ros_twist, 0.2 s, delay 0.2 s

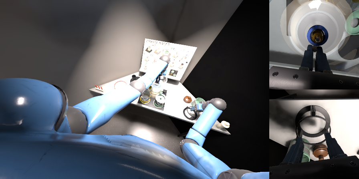R 525 -379 898, 20 4 -98, -17 99 0, 56. L 681 -12 978, 2 0 -100, 0 100 0, 12. Base. Camera 98 22 1625, 53 18 -83, 32 -95 0

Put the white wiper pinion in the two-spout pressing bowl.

right_twist: {linear: {x: 0.002, y: -0.005, z: -0.056}, angular: {x: 0.00, y: 0.00, z: 0.00}}
right_gripper: {position: 0.056}
left_twist: {linear: {x: 0.000, y: 0.000, z: 0.000}, angular: {x: 0.00, y: 0.00, z: 0.00}}
left_gripper: {position: 0.000}
cmd_vel: {linear: {x: 0.000, y: 0.000}, angular: {z: 0.00}}
